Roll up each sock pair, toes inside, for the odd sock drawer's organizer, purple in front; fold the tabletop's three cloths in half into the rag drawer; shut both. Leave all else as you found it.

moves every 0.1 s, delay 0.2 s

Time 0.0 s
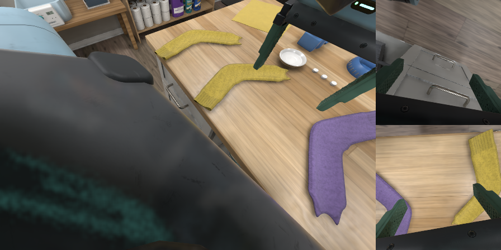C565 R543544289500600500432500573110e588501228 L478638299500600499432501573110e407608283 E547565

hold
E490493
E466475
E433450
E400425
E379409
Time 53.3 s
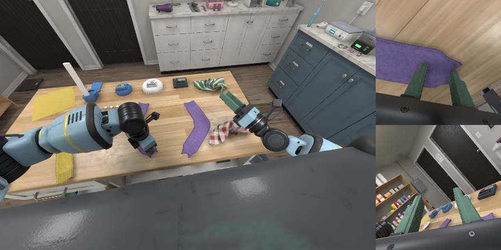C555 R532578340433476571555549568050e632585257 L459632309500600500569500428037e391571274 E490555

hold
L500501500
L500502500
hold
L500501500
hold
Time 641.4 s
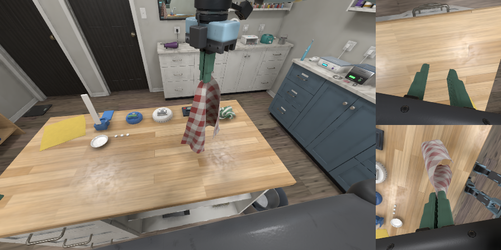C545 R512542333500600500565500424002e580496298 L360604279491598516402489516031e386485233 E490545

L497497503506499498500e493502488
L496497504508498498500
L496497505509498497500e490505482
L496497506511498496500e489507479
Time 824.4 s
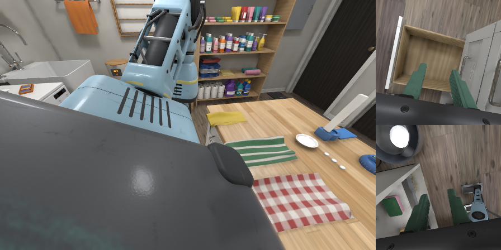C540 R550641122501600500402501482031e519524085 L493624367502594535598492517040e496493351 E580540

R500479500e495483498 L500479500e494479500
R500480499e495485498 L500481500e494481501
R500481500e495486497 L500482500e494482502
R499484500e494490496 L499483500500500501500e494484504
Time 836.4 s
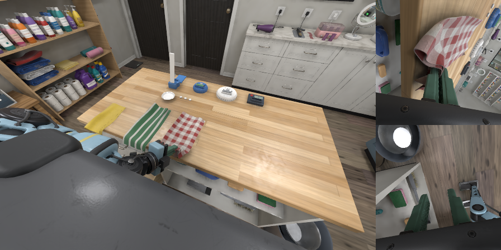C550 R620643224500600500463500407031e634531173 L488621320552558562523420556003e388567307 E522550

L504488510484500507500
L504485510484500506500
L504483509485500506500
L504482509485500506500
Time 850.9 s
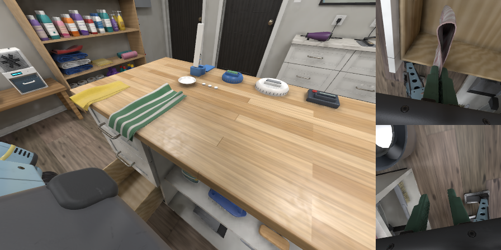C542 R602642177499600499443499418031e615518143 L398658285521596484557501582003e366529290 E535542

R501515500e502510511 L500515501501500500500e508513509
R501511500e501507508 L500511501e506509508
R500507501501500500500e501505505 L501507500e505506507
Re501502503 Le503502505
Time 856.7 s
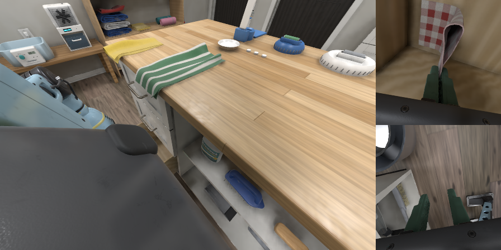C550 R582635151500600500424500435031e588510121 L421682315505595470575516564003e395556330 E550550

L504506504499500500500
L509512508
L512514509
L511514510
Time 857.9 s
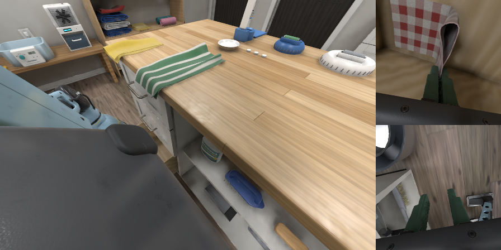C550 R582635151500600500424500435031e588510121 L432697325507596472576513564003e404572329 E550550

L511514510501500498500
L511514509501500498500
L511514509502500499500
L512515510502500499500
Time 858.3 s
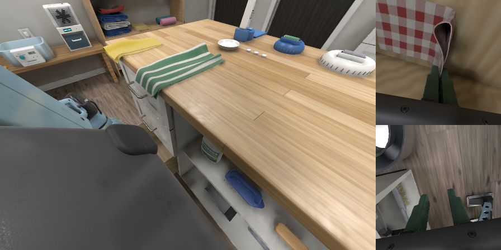C550 R582635151500600500424500435031e588510121 L437703329509596473576511564003e408579328 E550550

L511514510502500498500
L510513508502500498500
L509512508502500498500
L509511507502500497500
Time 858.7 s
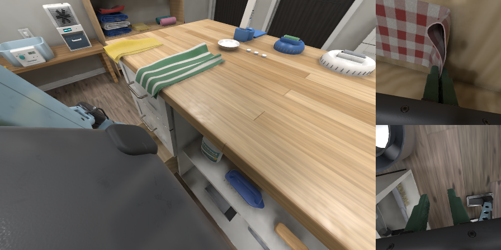C550 R582635151500600500424500435031e588510121 L441708332511596475576508564003e412584326 E550550

L508510507503500497500
L507510507503500497500
L507510507503500497500
L507509506503500497500
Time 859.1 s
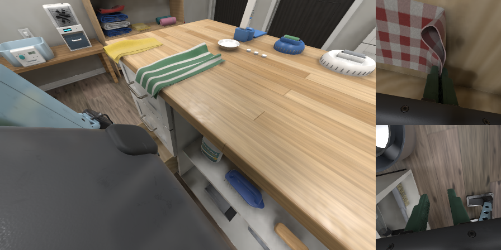C550 R582635151500600500424500435031e588510121 L445714336515597479577502564003e416591323 E550550

L505506504
L503504502501500499500
L502502501
hold
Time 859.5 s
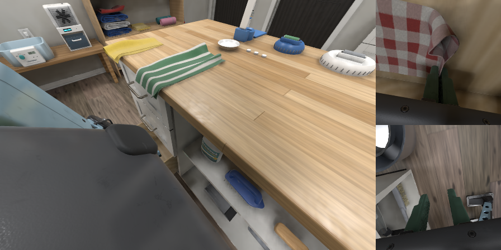C550 R582635151500600500424500435031e588510121 L448717338519597482577497564003e419595320 E550550

hold
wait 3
E494498
E474490
E451480
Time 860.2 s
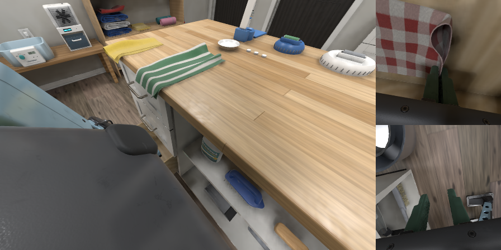C550 R582635151500600500424500435031e589510121 L448718338519597482577497564003e419595320 E550550

E440476
E451480
hold
hold
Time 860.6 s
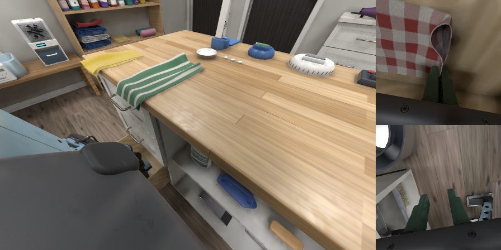C545 R596637167500600500437500422031e608512139 L429719325522597486563497578003e403596302 E539546

hold
hold
hold
hold
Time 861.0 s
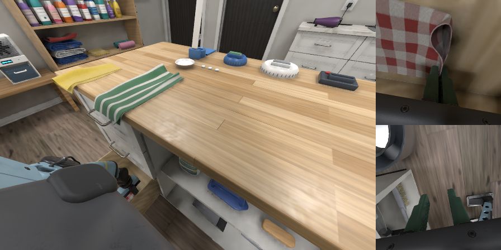C544 R600638173500600500443500418031e613512146 L422720320523597488558497582003e398597295 E535544

hold
L501501502
L502503503
L504504504
L504505505
L504505507
L504505506500500500510
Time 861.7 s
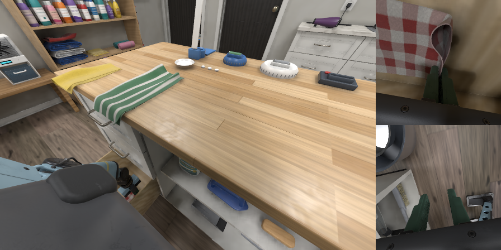C544 R600638173500600500443500418031e613512146 L423721321523597488558497582003e402599295 E535544

L503504505501500499505
L503503503501500499506
L502501503501500499500
L503500504502500499509
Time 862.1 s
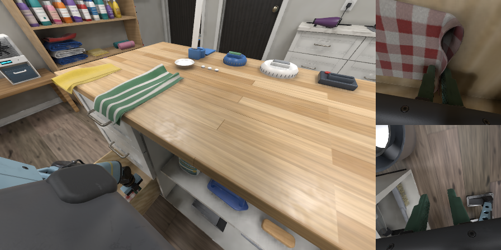C544 R600638173500600500443500418031e613512146 L425723324524596488558496582006e406602294 E535544

L502500504503499499500
L503500505504500498500
L505500508506500496500
L508500510507500495500
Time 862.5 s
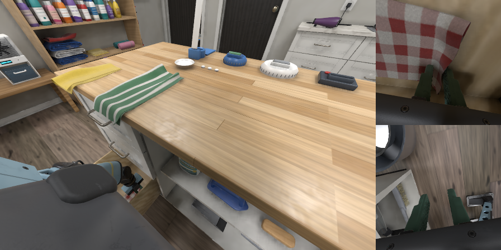C544 R600638173500600500443500418031e613512146 L426723325525596491557492582019e405602294 E535544

L508499511508500494500
L507498510508500495503
L503494507507500497500
L500489503505499499500
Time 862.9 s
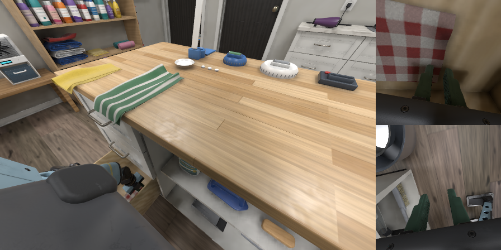C544 R600638173500600500443500418031e613512146 L429723330533595502556479580019e405604291 E535544

L497485500503499500500
L497484497502500501503
L495482496502499502500e481475513
L493482495502499502500
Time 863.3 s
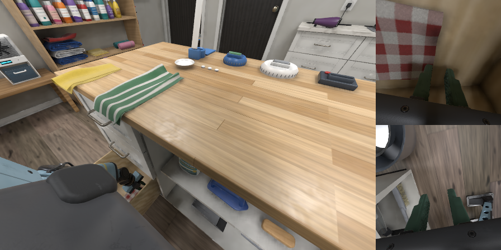C544 R600638173500600500443500418031e613512146 L429718331534594508555473579025e396597292 E535544

L491485494501499503500
L492489493500499503500
L491490494501499503500e493483509
L491490494e493485508
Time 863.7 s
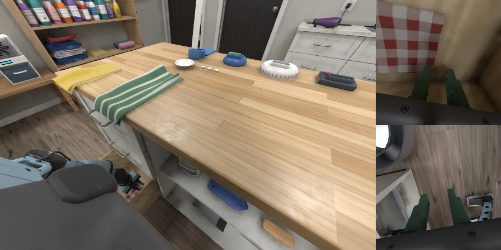C544 R600638174500600500443500418031e614513146 L426712329530595511555473579025e391589297 E535544

L492490493500500502503e492486504
L491489492500499503500e487489496
L490489492500499503500e483492490
L490489494501499503500e484493489
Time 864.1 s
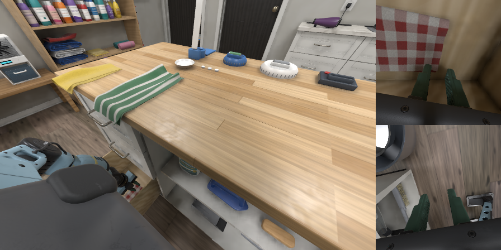C544 R600638174500600500443500418031e613513146 L422707326526596512556475579028e386581300 E535544

L489487493501499504500
L486482490501499505500
L482478488502499506503
L481475488502499506500
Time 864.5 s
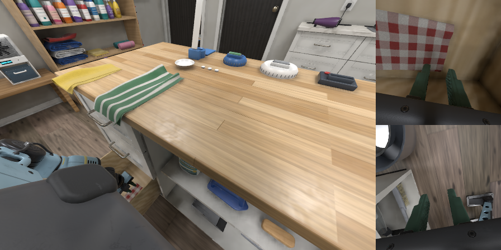C544 R600638174500600500443500418031e614513146 L417701322521597513556477580028e379577295 E535544

L482473489502499507500
L482469491502498508500
L483468491502498507503
L483468491502499507500
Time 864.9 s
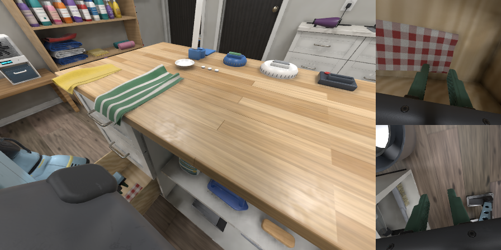C544 R600638174500600500443500418031e614513146 L409690317510598516557481580031e372565293 E535544

L483468491502499508500
L483468491502499508500
L483468491502499508504
L482467491502499508500
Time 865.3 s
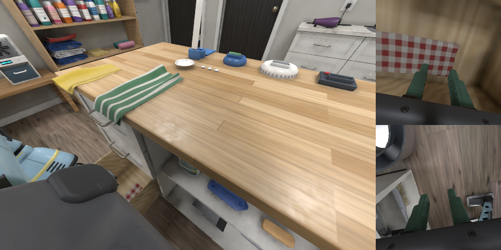C544 R600638174500600500443500418031e614513146 L402675313499598520557485581034e370549297 E535544

L483469492502499507500
L486476493501499506500
L491483494501499504500
L496492497
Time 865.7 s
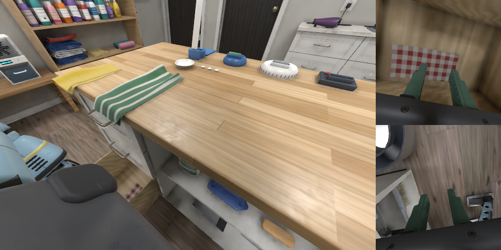C544 R600638174500600500443500418031e614513146 L395663310489597523558488581038e372538301 E535544

L499498499
L499500501500500501500
hold
hold
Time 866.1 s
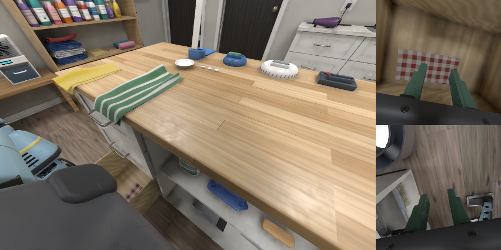C544 R600638174500600500443500418031e614513146 L393658309485596523557489581038e373533302 E535544

hold
R500497500 L500497500
R500492500e500491501 L501492500e499493498
R501487500e500487500 L501488501e497489496
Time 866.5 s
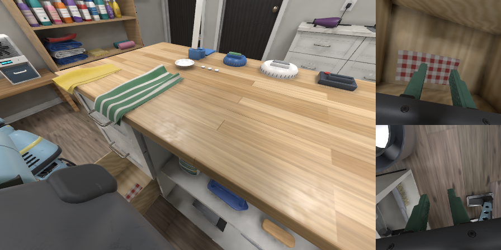C544 R600638174500600500443500418031e614513146 L393658309484596523557490581038e373533302 E535544

R501484500e499485498 L500485500e496486495
R500482500e499482499 L500481500500500499500e497482495
R500477500e498477500 L500477500e497477496
R500474500501500499500e497472501 L500474501e498475496
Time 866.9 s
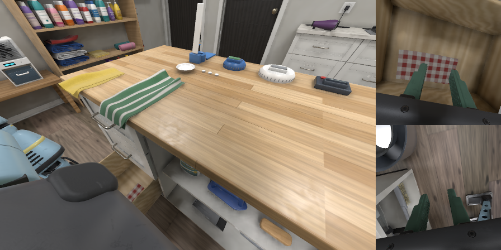C544 R601638175500600500443500418031e614513147 L394659311484596523557489581038e374534302 E535544

R500477500e498476501 L500477500e498478496
R500479500500500500500e499479500 L500479500e497480496
R500478500e498479499 L500478500e497480496
R501479500e498480498 L500479501e497481495
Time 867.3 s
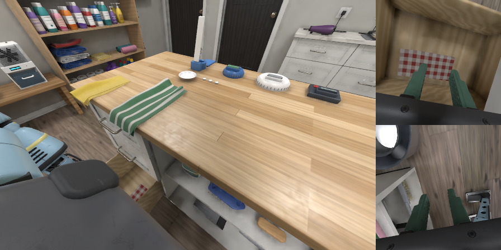C544 R603638178501600501443501418031e615511151 L396659314485596523557489581038e374533303 E535544

R500480500e499481499 L500480500e497482496
R500480500e499480500 L500480500e497481496
R500479500e498478500 L500479500e498480497
R500481500e499481500 L500481500e498483497
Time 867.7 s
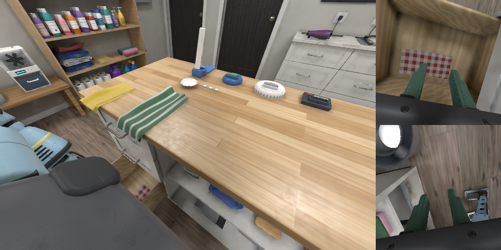C544 R605639181501600501443501418031e616512153 L398659317485596524557489581038e375534304 E535544

R500480500e499480500 L500480500e498482497
R500479501e498479499 L500479500e498480497
R500481501e499481500 L500481500e498482497
R500481500e499480500 L501481500e498482498
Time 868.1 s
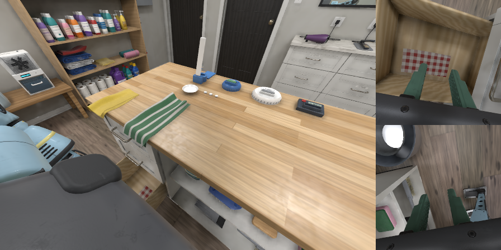C544 R607639183501600501443501418031e617514154 L399659318485596524557489581038e375536305 E535544

R501480500e499480499 L500480500e498482497
R500479500e498479499 L500479500e498480497
R500480500e498480500 L500480500e498481498
R500481500e499480500 L500481500e499482498
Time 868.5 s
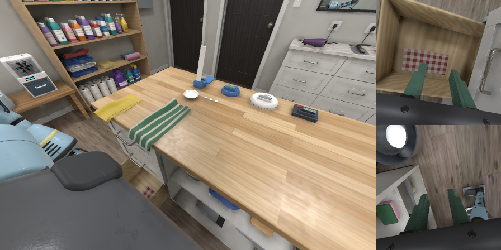C544 R608639185501600501443501418031e618513156 L401659321485596524557489581038e376536306 E535544

R501480501e499480500 L500480500e498482497
R500479500e499479500 L500479500e498481497
R500478500e498478499 L501478500e498480497
R500479500e498479499 L500479500e497481497
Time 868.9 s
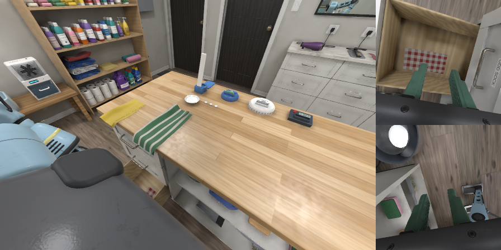C544 R610639187501600501443501418031e619512158 L402659323485596524557489581038e376536306 E535544

R500480500e498480499 L500480501501500500500e497482496
R500481500e499482499 L500482500e497484496
R500480500e499481498 L500480500e496483495
R500479500e498480497 L499478500e495481494
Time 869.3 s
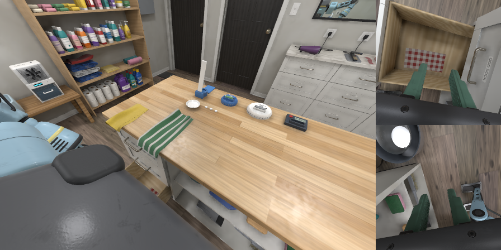C544 R611639189501600501443501418031e619514160 L404659325485596524557488581038e377538307 E535544

R500481499e498482496 L499481499e495483494
R500485499e499486495 L500485499e495488494
R500488500e500491494 L499488499499500500500e494492492
R499493499e501495495 L499493499e495496493
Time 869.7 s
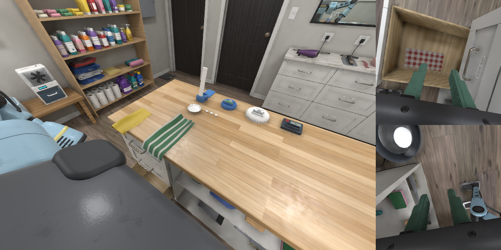C544 R614641193501600501443501418031e621515162 L407661329485596524557488581038e377540308 E535544

R499497499499500501500e501498498 L499496499499500501500
R499500499
R499500500500500500500
hold
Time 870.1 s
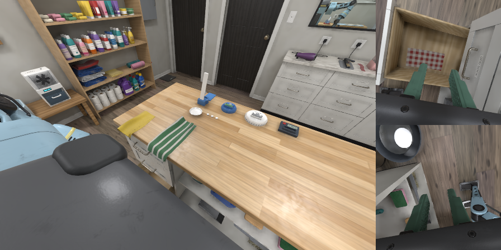C544 R616645196500600500443500418031e624521163 L408666331485596523557490581038e378546309 E535544

hold
hold
L500500500 E500503
E500508
E500510
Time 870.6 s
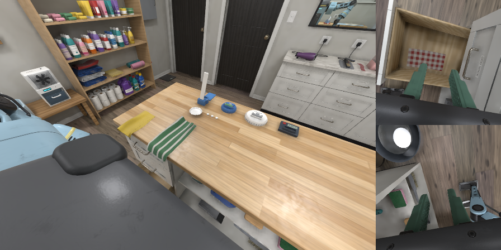C544 R615645196500600500443500418031e624521163 L408665331484596523557490581038e378546309 E535544

hold
hold
hold
hold
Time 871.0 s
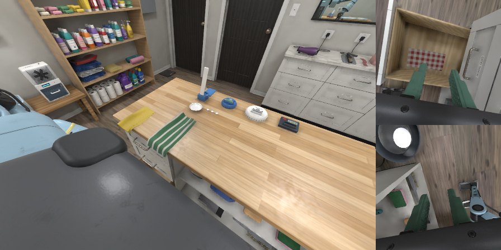C546 R615644196500600500443500418031e624520163 L408665331484596523557490581038e378545310 E535546

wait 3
L503498500503500499500
L507496500505500497500
L511494499509499495500
L515493498512499493500
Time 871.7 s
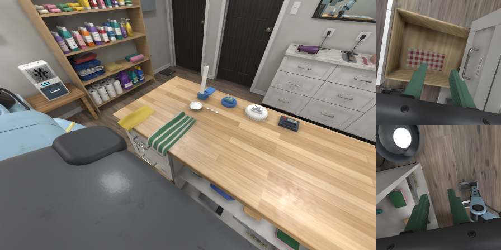C546 R615644196500600500443500418031e624520163 L409664331486596526557487581038e378545310 E535546

L519491498514499492500
L520490498515499491500
L521489497516499491500
L521489497516499491500
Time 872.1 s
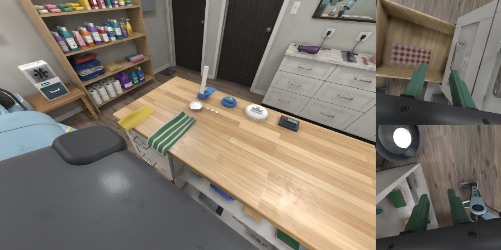C546 R615644196500600500443500418031e624520163 L416661331494591542554467578038e378546309 E535546

L520489497515499491500
L519489497515500491500
L520488497516500491500
L520488497516499491503
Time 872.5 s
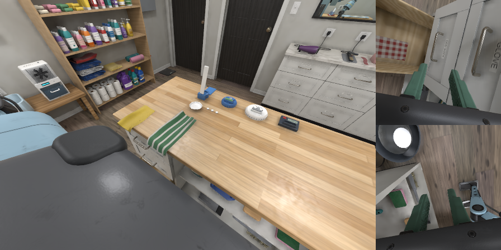C546 R615644196500600500443500418031e624520163 L424656329505579562546444568038e376552307 E535546

L519488497516499491500
L519489497516499491500
L519489498515499490500
L519489498515499490500
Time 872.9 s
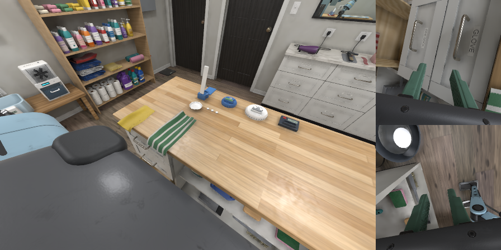C546 R615644196500600500443500418031e624520163 L432651328513563577538425555041e375560303 E535546

L519489498515499490500e503528488
L520489498515499490500
L520489499515499490500
L519489499515500490500
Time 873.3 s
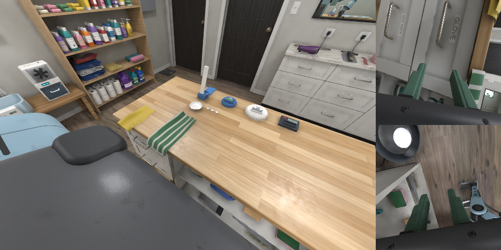C546 R615644196500600500443500418031e624520164 L442646327520539590523409534041e376575296 E535546

L519489499514500490500
L519489498514499490500
L518489497515499491500
L518490497515499491500
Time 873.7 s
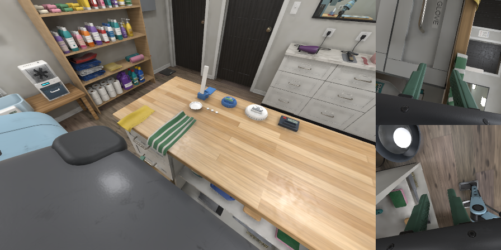C546 R615644196500600500443500418031e624520164 L449642327523518596510402516041e378584291 E535546

L517490497514500490500
L516490498512500491500
L512493498509500494500
L507496499506499496500
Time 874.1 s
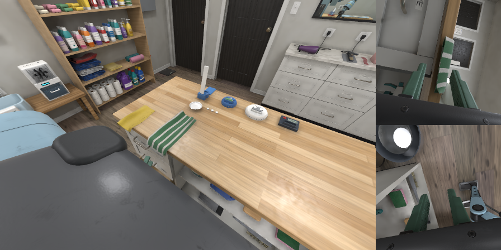C546 R615644196500600500443500418031e624520164 L457637326523493597496400494041e384595286 E535546

L503498499503500498500
hold
L500500500
hold
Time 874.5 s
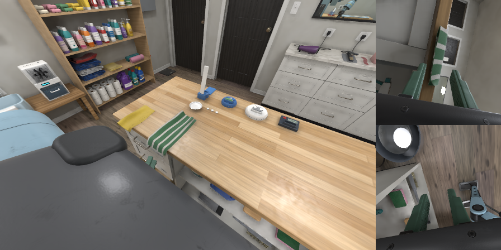C546 R615644196500600500443500418031e623520163 L461635325521482596489402484041e387600284 E535546

L500500501
L501499505501500499500
L502497510503500498500
L502496514503500498500
L502496517503500498500
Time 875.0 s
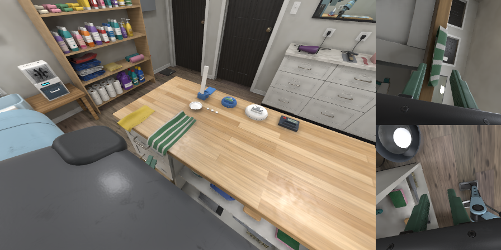C546 R615644196500600500443500418031e624520164 L461634327521480596487402482041e388600285 E535546

L502496516503500498500
L503496513
L503497511
L502497511
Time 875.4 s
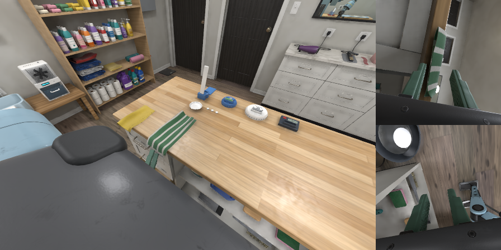C546 R615644196500600500443500418031e624520163 L462632334521476595485403479041e389600287 E535546

L502497510e502498508
L502497508500500500497
L501495504
L499494501499500500495
